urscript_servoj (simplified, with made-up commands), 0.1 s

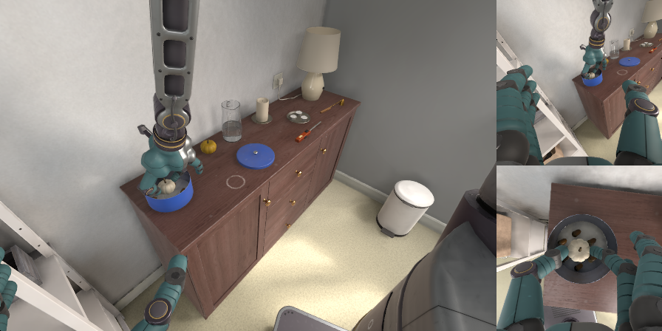R joints -11 63 -29 100 138 3 -37, 789 -280 74, 37 -8 -93, -23 -97 0, 48, tips 0 -40 232, 37 124 232, 0 36 234, -37 124 232. L joints 20 51 -15 133 -79 -77 59, 580 84 305, 59 -79 -16, -79 -54 -27, 202, tips 0 120 232, 37 -117 234, 0 -117 234, -37 -117 234. Torso joints 212. Camera 312 138 661, 28 -69 -67, -92 -38 0
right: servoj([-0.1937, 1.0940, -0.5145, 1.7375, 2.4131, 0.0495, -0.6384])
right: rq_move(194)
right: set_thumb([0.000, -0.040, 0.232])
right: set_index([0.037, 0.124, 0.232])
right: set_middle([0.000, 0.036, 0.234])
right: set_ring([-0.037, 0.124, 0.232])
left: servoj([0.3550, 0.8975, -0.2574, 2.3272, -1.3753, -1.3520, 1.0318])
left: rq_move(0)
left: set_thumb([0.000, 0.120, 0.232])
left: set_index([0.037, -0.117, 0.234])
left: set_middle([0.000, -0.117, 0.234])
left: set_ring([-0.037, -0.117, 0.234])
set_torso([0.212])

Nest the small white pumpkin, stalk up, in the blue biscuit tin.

right: servoj([-0.2032, 1.1211, -0.5336, 1.7312, 2.4201, 0.0711, -0.6263])
right: rq_move(213)
right: set_thumb([0.000, -0.032, 0.230])
right: set_middle([0.000, 0.022, 0.230])
left: servoj([0.3556, 0.8982, -0.2575, 2.3263, -1.3765, -1.3527, 1.0323])
